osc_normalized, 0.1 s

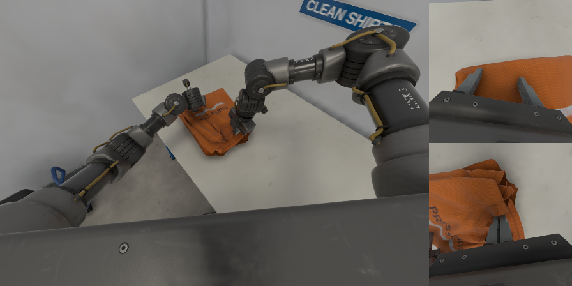R 513 -138 98, 15 8 -99, -87 -45 -17, 3. L 718 50 82, 67 7 -74, 9 -100 0, 77. Base. Head -5 58. Camera 118 -6 645, 53 -5 -85, -9 -100 0

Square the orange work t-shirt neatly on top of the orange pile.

[0.000, 0.000, 0.000, 0.000, 0.000, 0.000, 1.00, 0.000, 0.000, 0.000, 0.000, 0.000, 0.000, -0.39, 0.000, 0.000, 0.000, 0.000, 0.000]
